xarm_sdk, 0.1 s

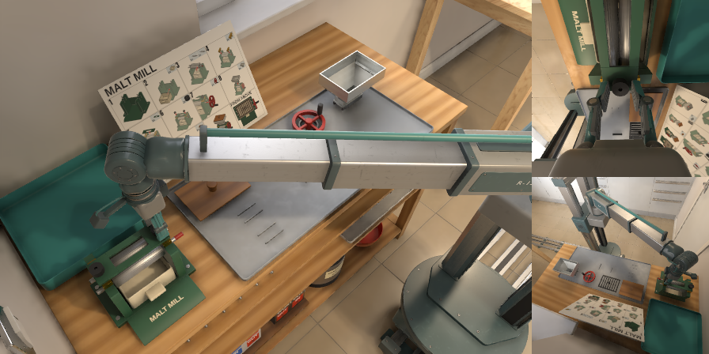R 776 -546 163, 0 0 -100, 2 -100 0, 36. Base. Camera 909 -20 970, -39 -46 -79, -76 65 -1
arm.set_servo_cartesian([775.7, -546.3, 163.3, -179.9, 0.1, 1.1])
arm.set_gripper_position(322)
base.move(0.0, 0.0, 0.0)

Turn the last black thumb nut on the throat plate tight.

arm.set_servo_cartesian([775.6, -546.4, 163.3, -179.9, 0.1, 1.0])
arm.set_gripper_position(353)
